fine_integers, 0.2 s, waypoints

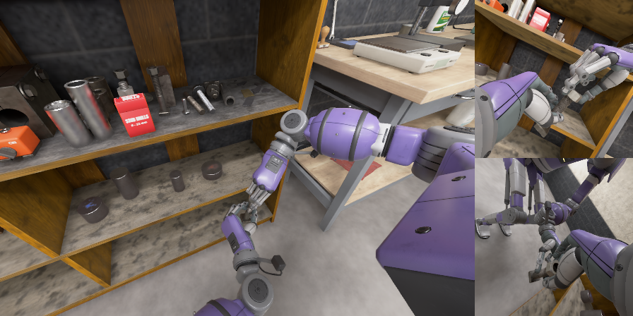R 446 -289 634, 19 27 -94, -48 86 15, 32, tips 15 14 125, 15 79 125, 6 43 74, -10 41 66. L 460 -267 585, 48 -81 -33, -86 -37 -35, 13, tips 18 -26 125, 22 -55 126, 7 -53 125, -11 -44 55. Head -36 42. Camera 215 -49 1083, 60 -44 -67, -59 -81 0
44587,-28886,63435,-6848,27837,3238,3194,1481,1418,12461,1502,7880,12537,614,4344,7422,-1011,4053,6596,46046,-26656,58471,17457,-14909,15391,1312,1756,-2621,12460,2217,-5544,12581,697,-5323,12517,-1074,-4363,5526,-6317,7347

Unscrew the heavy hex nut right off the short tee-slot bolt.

44527,-28796,63494,406,29158,4266,3185,1485,1428,12462,1507,7870,12536,612,4331,7436,-1009,4053,6606,46019,-26647,58545,17460,-14897,15395,25,2249,-5592,11362,2068,-3960,11931,539,-4330,11972,-1078,-4370,5528,-6310,7342
